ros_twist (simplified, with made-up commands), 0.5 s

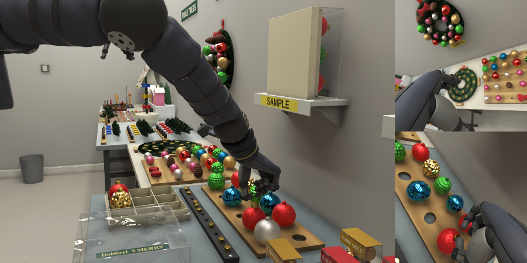R 520 -495 71, 0 0 -100, 100 -3 0, 8, tips 18 31 106, 18 63 108, 6 43 74, -10 41 65, -22 40 59. L 559 170 428, 0 0 -100, -100 0 0, 96, tips 15 12 123, 21 -106 124, 4 -106 125, -13 -107 122, -28 -104 102. Base. Camera -111 -965 377, 68 72 -18, 73 -69 0

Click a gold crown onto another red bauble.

right_twist: {linear: {x: 0.001, y: -0.002, z: 0.000}, angular: {x: 0.00, y: 0.01, z: 0.62}}
right_gripper: {position: 0.007}
right_thumb: {thumb_x: 0.000, thumb_y: 0.000, thumb_z: 0.000}
right_index: {index_x: 0.000, index_y: 0.000, index_z: 0.000}
right_middle: {middle_x: 0.000, middle_y: 0.000, middle_z: 0.000}
right_ring: {ring_x: 0.000, ring_y: -0.002, ring_z: 0.000}
right_little: {little_x: 0.000, little_y: 0.000, little_z: 0.000}
left_twist: {linear: {x: 0.000, y: 0.000, z: 0.000}, angular: {x: 0.00, y: 0.00, z: 0.00}}
left_gripper: {position: 0.096}
left_thumb: {thumb_x: 0.000, thumb_y: 0.000, thumb_z: 0.000}
left_index: {index_x: 0.000, index_y: 0.000, index_z: 0.000}
left_middle: {middle_x: 0.000, middle_y: 0.000, middle_z: 0.000}
left_ring: {ring_x: 0.000, ring_y: 0.000, ring_z: 0.000}
left_little: {little_x: 0.000, little_y: 0.000, little_z: 0.000}
cmd_vel: {linear: {x: 0.000, y: 0.000}, angular: {z: 0.000}}
